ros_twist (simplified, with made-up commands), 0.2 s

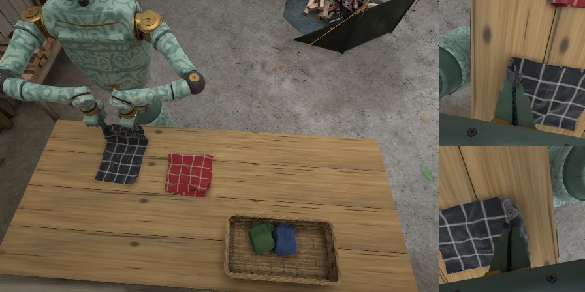R 393 11 929, -3 0 -100, -100 2 3, 2. L 397 169 930, -4 0 -100, 99 -12 -4, 3. Base. Camera 1000 564 1900, -48 -1 -88, -5 100 1

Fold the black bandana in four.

right_twist: {linear: {x: 0.113, y: -0.014, z: -0.019}, angular: {x: 0.00, y: 0.02, z: -0.03}}
right_gripper: {position: 0.001}
left_twist: {linear: {x: 0.122, y: -0.014, z: -0.018}, angular: {x: 0.00, y: -0.02, z: -0.09}}
left_gripper: {position: 0.005}
cmd_vel: {linear: {x: 0.000, y: 0.000}, angular: {z: 0.00}}
